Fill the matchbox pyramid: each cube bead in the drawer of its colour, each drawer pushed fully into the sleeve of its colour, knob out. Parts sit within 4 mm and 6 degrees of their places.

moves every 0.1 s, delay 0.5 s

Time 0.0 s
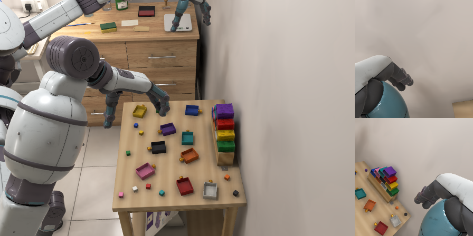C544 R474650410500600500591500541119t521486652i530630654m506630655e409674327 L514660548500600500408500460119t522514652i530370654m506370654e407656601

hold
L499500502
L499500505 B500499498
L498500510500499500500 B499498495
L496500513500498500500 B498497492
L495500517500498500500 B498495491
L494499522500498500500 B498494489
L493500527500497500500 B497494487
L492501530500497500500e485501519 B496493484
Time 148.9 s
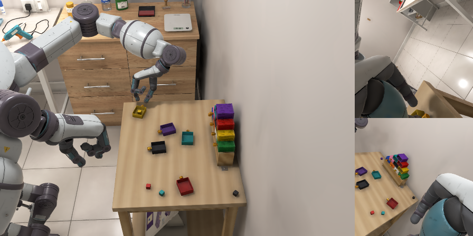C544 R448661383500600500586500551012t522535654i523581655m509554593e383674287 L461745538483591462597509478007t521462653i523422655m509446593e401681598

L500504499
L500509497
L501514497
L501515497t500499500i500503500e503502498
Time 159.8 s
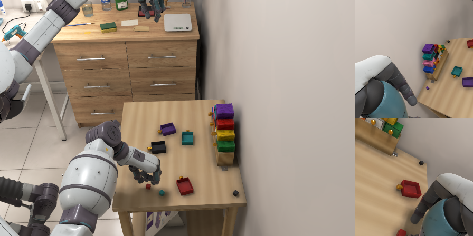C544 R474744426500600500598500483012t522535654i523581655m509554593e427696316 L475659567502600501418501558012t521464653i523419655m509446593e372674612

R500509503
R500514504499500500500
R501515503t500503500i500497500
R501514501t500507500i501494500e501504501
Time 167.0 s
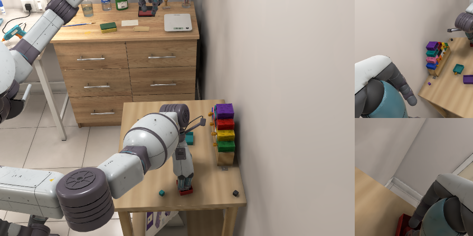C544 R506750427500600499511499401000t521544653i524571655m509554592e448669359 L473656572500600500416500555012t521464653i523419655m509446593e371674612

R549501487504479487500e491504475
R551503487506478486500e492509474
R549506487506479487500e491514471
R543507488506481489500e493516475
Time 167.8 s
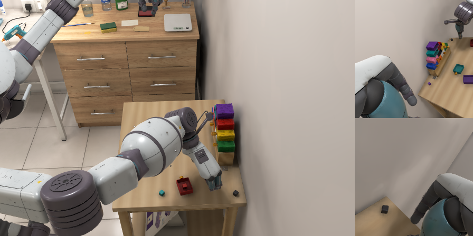C544 R533742422519598510546500411011t521536653i523580655m509554593e443663351 L473655572500600500416500555012t521464653i523419655m509446593e371674612

R502501500
hold
hold
R501505501
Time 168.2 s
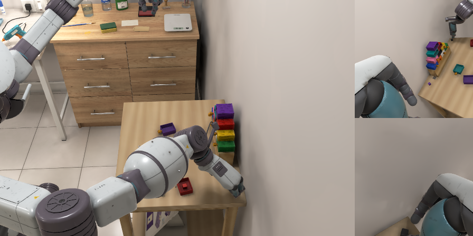C544 R548744419526594522565500424011t521536653i523580655m509554593e441669343 L473655572500600500416500555012t521464653i523419655m509446593e371673612

R502510502
R503515502
R503516502t500501500i500498500
R501515501500499500500t500504500i500495500e503505503
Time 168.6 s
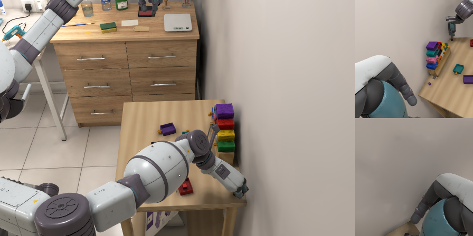C544 R550745419528593525567500425011t521536653i523580655m509554593e441670341 L473655572500600500416500555012t521464653i523419655m509446593e371673612

R500511501t500508500
R500506500t500504500i501495500
Rt500503500i501495500
R500500500t500499500i500498499
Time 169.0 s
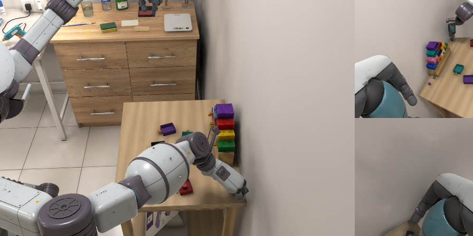C544 R550748419528593525567500425011t521536653i523580655m509554593e442673342 L473655572500600500416500555012t521464653i523419655m509446593e371673612

Rt501504499i501496498m500500498
Rt501506498i501496498m500499496
hold
Ri500496499m500500496
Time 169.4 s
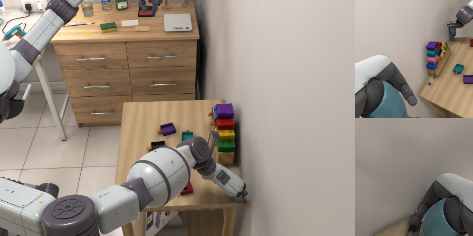C544 R551753420527593525567500426004t521541653i524576655m509554593e443674343 L473655572500600500416500555012t521464653i523419655m509446593e371674612

Rm500500496
R500499500m500500496
R500494500i501495499m500500496
R499487501
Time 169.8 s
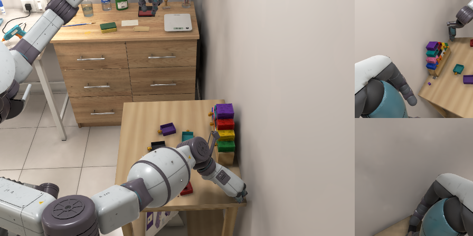C544 R551753420527593525567500426003t521541653i524574654m509554592e443674343 L473655572500600500416500555012t521464653i523419655m509446593e371674612

R493480505m500501497
R485478511500498500500e495484498
R474483521500496500500
R464490529500495500500
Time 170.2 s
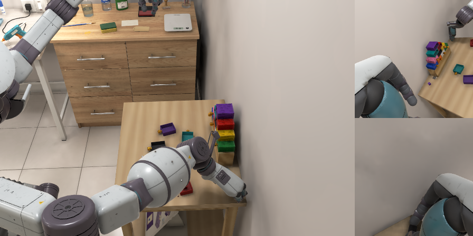C544 R551753420527593525567500426002t521542652i524574654m509554586e443674343 L473655572500600500416500555012t521464653i523419655m509446593e371674612

R458497533499494501500e498493500
R458496534500494501500e498490502
R457497535500494501500e499491503
R456498534500494501500e500491505
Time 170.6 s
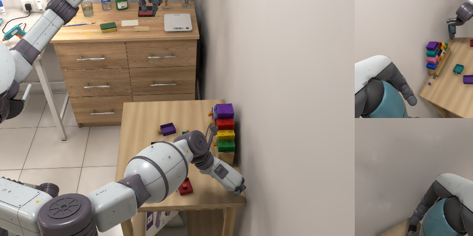C544 R548746422527593525568500427002t521542652i524574655m509555582e441671342 L473655572500600500416500555012t521464653i523419655m509446593e371674612

R456499535500494500500e502491509
R455502535500494501500e504495511
R456502536500493501500e505496513
R457503535500493501500e505495513
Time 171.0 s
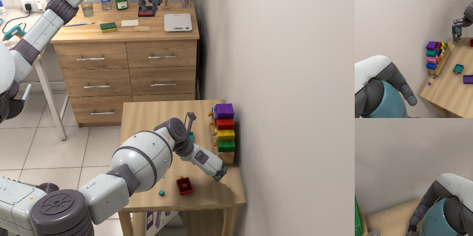C544 R534743433526593526573499432002t521542652i524574655m509555582e440666342 L473655572500600500416500555012t521464653i523419655m509446593e371674612

R457504535500494501500e507496518
R457504535500494501500e508498519
R459504533500494501500e508498521
R464504528500495501500e507498518
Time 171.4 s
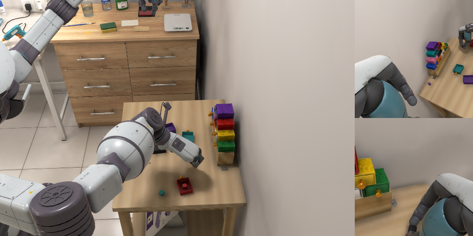C544 R512742449524593529579499439002t521542652i524574655m509555582e441663345 L473655572500600500416500555012t521464653i523419655m509446593e371674612

R474503520500496500500e505498515
R484502513e504500509
R493501506500499501500e501498503
hold
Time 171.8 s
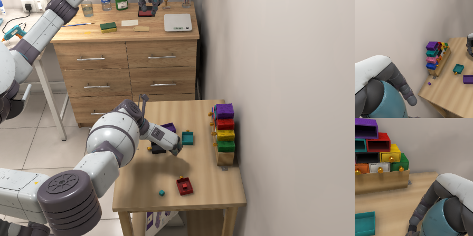C544 R493744463521593531584499446002t521542652i524574655m509555582e443662352 L473655572500600500416500555012t521464653i523419655m509446593e371674612

hold
hold
hold
hold
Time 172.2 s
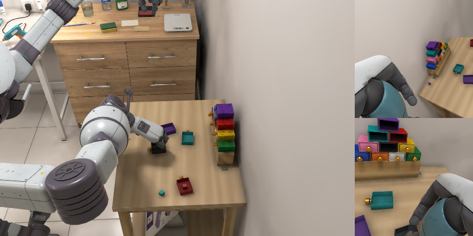C544 R481745472519593532587499451002t521542652i524574655m509555582e446661359 L473655572500600500416500555012t521464653i523419655m509446593e371674612

R500503500
R500507500500499500500
R500510500
R500511499t501503499i500496499m500500499
